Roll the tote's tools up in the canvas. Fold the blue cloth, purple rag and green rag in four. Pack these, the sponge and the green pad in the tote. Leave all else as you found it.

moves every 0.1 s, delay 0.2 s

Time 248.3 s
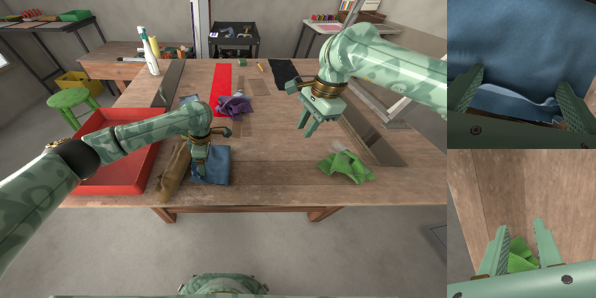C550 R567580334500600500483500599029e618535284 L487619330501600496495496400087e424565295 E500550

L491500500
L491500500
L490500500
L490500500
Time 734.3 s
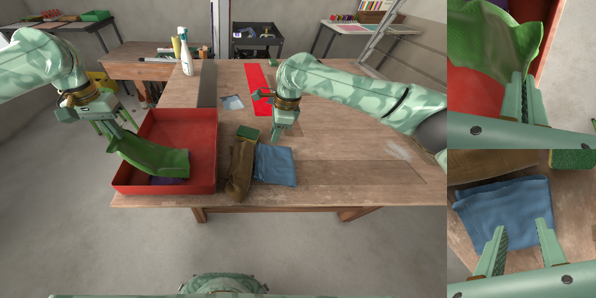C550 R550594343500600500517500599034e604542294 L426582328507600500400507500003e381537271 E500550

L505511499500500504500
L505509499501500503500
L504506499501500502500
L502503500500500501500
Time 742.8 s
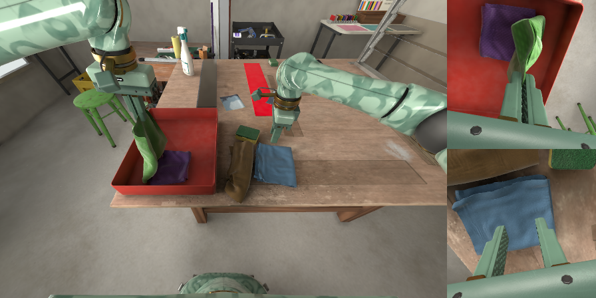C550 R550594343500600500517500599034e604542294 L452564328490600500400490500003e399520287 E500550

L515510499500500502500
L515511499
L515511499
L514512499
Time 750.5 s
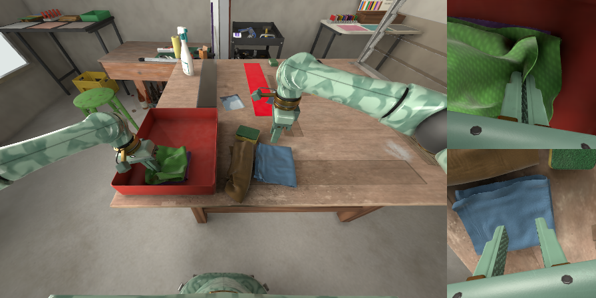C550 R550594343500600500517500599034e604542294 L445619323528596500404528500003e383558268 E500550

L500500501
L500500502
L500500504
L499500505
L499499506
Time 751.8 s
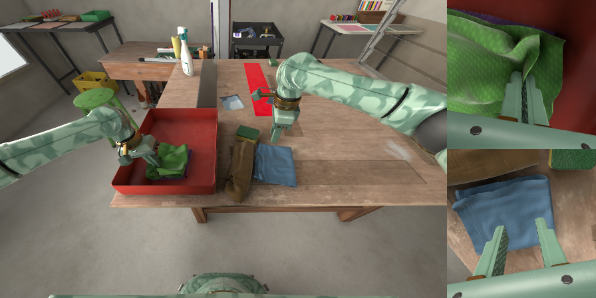C550 R550594343500600500517500599034e604542294 L444619329528596500404528500003e386558271 E500550

L500500503
hold
hold
hold
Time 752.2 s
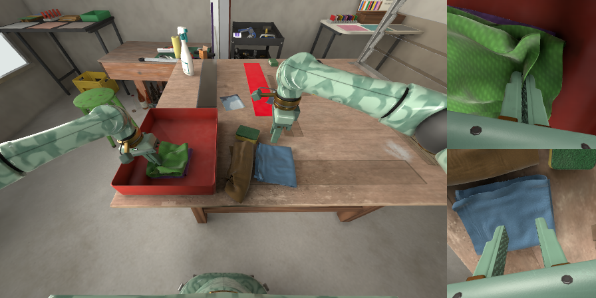C550 R550594343500600500517500599034e604542294 L444619331528596500404528500003e387559272 E500550

L499499500
L498497500500500501500
L498495500500500502500
L497495499500500502500
L497495499500500502500
L495495499500500503500
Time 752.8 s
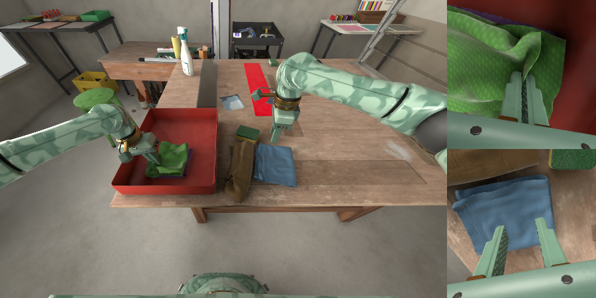C550 R550594343500600500517500599034e604542294 L443618331526597500403526500003e387558273 E500550

L495496500500500503500
L494498500500500504500
L493499500500500504500
L493499500500500504500
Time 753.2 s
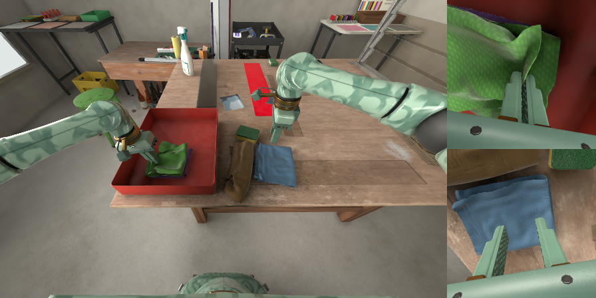C550 R550594343500600500517500599034e604542294 L442616331523597500403523500003e386557273 E500550

L493499500500500504500
L493500499500500504500
L494500499500500503500
L494500499500500503510
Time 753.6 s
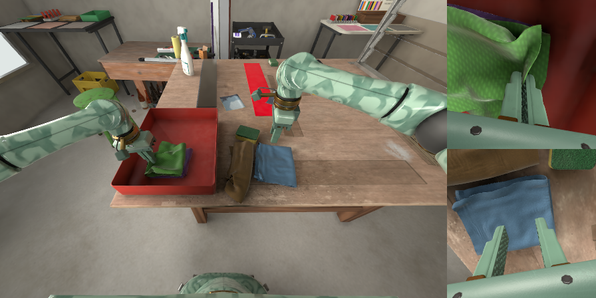C550 R550594343500600500517500599034e604542294 L439616331517598500402517500003e386556273 E500550

L495500500500500502506
L495500500500500501504
L495500499
L495500499500500500509
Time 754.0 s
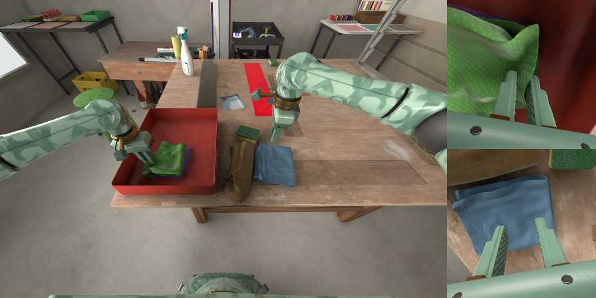C550 R550594343500600500517500599034e604542294 L436616331514599500401514500009e386555273 E500550

L495500499
L496500500
L498500502
L499499503
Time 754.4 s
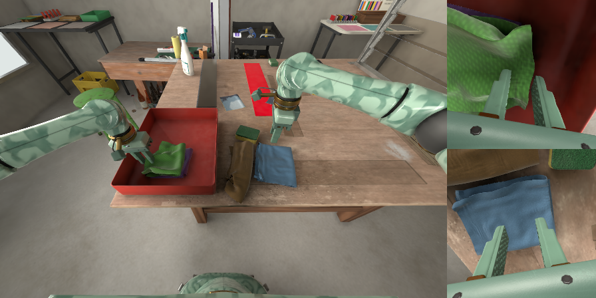C550 R550594343500600500517500599034e604542294 L434617330513599500401513500026e385555272 E500550

L500499504
L500499505
L500500506
L500500506
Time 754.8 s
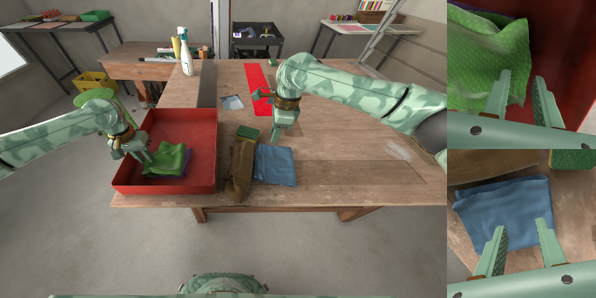C550 R550594343500600500517500599034e604542294 L434617332514599500401514500026e386555273 E500550

L500499505
L500499504
hold
hold
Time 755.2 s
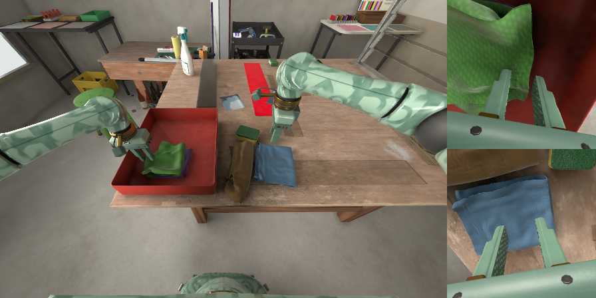C550 R550594343500600500517500599034e604542294 L434617334514599500401514500026e387555274 E500550

hold
L500496500500497501500
L500492501500493502504
L501487503500489504500
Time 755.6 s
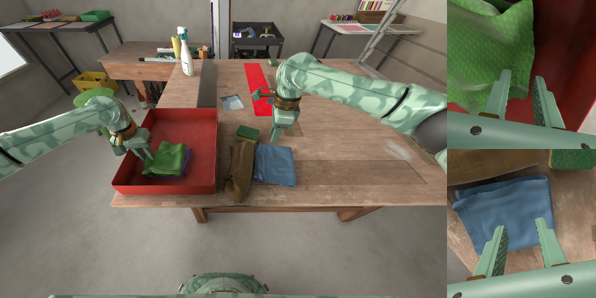C550 R550594343500600500517500599034e604542294 L434617335514599500401514500026e387556275 E500550

L502486504499486505503
L502490504498484505500
L501495503497484503500
L499497501496484503500
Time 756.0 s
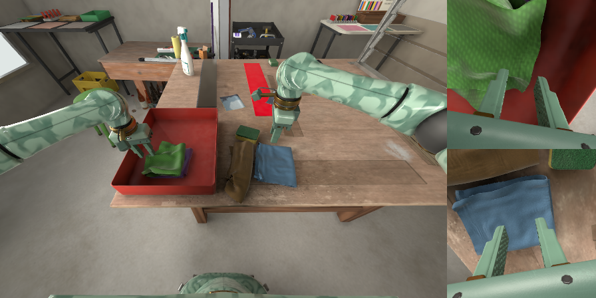C550 R550594343500600500517500599034e604542294 L434612336509600501401509486032e388553276 E500550

L499498501496483502505
L500498501497483502500
L500498501497483503500
L500498502497484503500
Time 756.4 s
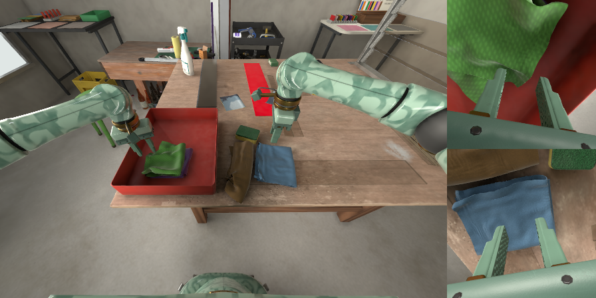C550 R550594343500600500517500599034e604542294 L434611337504600497409503459037e391551280 E500550

L501499502497484502504
L501499502497483502500
L500498502497483503503
L500498502497484503500
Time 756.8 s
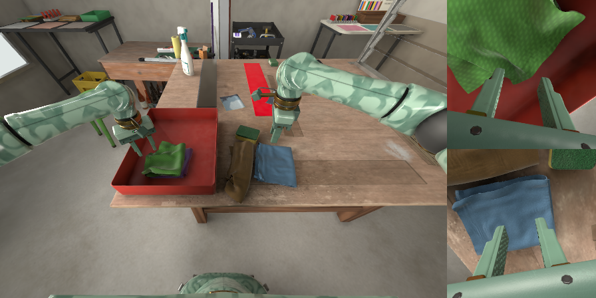C550 R550594343500600500517500599034e604542294 L434611338502600493421497439041e393549283 E500550

L500499501497484502500
L500499501497483502500
L500499501497483502504
L501500501497484503500
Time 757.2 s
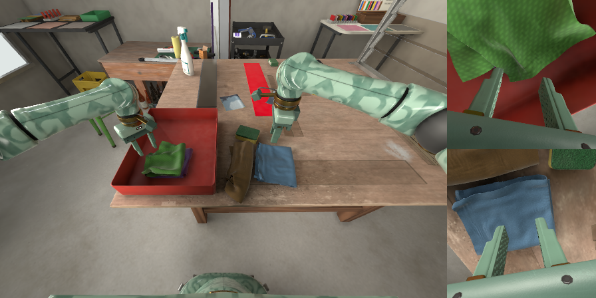C550 R550594343500600500517500599034e603542294 L434610339500599489436492424044e395548284 E500550

L500500501497484503500
L500500501497484502500
L500500501497483502500
L501501501497483503500
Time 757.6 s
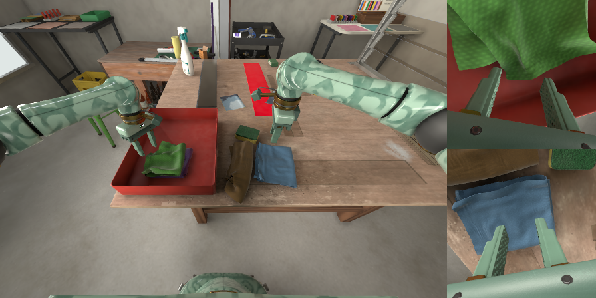C550 R550594343500600500517500599034e604542294 L434610340500599485456486411048e397547287 E500550

L500502502497484504503
L500504501496484504500
L500504501497484503500
L500503500498487502500
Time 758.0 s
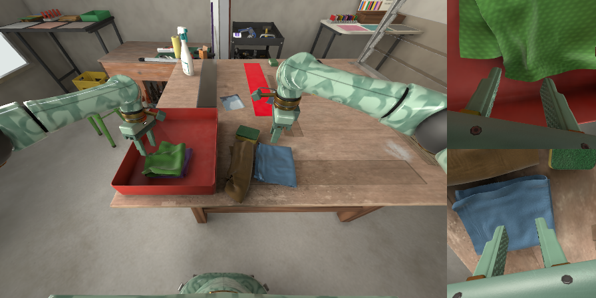C550 R550594343500600500517500599034e604542294 L434611340500598480479481404050e400546289 E500550

L500502500498491502500
L501501500499495501500
hold
L500500499
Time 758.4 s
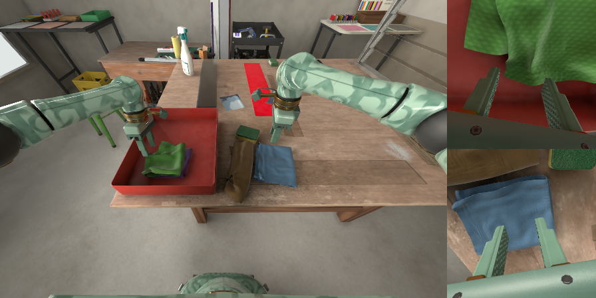C550 R550594343500600500517500599034e604542294 L434613341500597476498476403051e402546290 E500550

hold
hold
hold
L499501499501500500500e498497499
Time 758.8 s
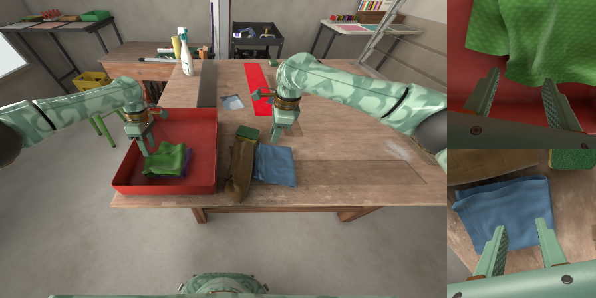C550 R550594343500600500517500599034e604542294 L434613341500597476500476403051e402546290 E500550

L499504498502500500504
L499507497503500500500
L499509496504500500500
L499510497504500500500
L499510498503500500500
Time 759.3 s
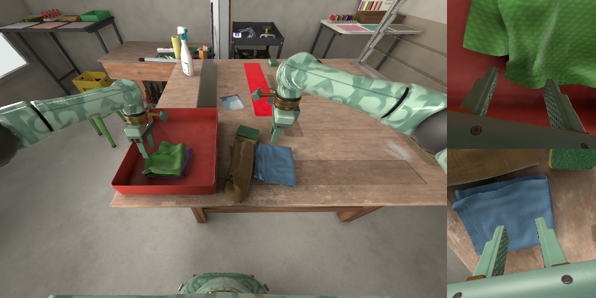C550 R550594343500600500517500599034e604542294 L434615340500598479500479402055e401546289 E500550

L500508498
L500506499
L500503499
hold
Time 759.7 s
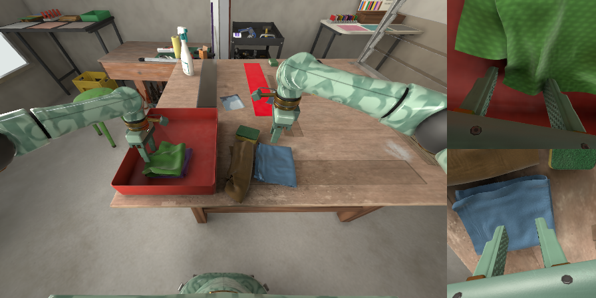C550 R550594343500600500517500599034e604542294 L434619339500598483500483402055e399548288 E500550

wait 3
L500500500
L500501500
hold
L500501499
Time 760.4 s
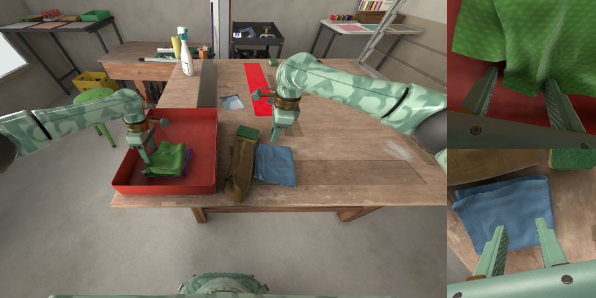C550 R550594343500600500517500599034e604542294 L433620339500598483500483402055e399549288 E500550

L500501499
L500502499500500500495
L500502497
L500501496500500500492
L500501495
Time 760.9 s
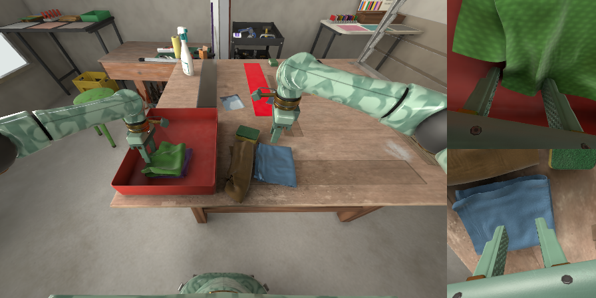C550 R550594343500600500517500599034e604542294 L434620339500599483500483401051e399549288 E500550

L500500495499500500490
L500500494499500500490
L499500495500500500496
L499500496
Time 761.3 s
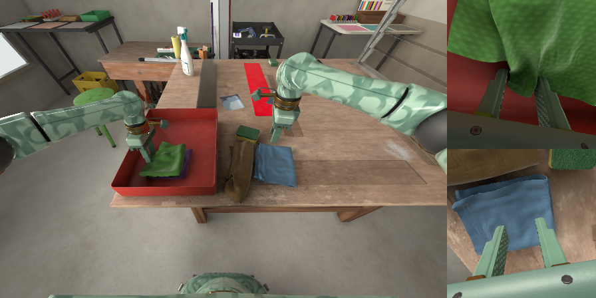C550 R550594343500600500517500599034e604542294 L434621338500598483500483402034e398549287 E500550

L500501496500500500493
L501501496
L500501496500500500494
L500501495
